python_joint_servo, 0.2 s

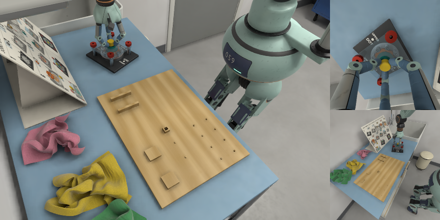R joints 28 40 90 5 44 14, 480 -261 71, 1 0 -100, 71 -70 1, 20, tips 0 -18 145, 16 9 145, -16 9 145. Torso joints 289. Base. Camera 740 479 606, -38 -52 -77, -85 53 6
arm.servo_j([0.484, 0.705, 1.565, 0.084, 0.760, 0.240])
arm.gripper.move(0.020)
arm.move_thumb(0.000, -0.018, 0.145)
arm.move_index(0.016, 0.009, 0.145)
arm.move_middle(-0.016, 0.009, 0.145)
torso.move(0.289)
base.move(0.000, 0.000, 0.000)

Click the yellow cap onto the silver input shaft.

arm.servo_j([0.484, 0.705, 1.565, 0.083, 0.762, 0.241])
arm.gripper.move(0.006)
arm.move_thumb(0.000, -0.010, 0.142)
arm.move_index(0.005, 0.004, 0.141)
arm.move_middle(-0.006, 0.004, 0.141)
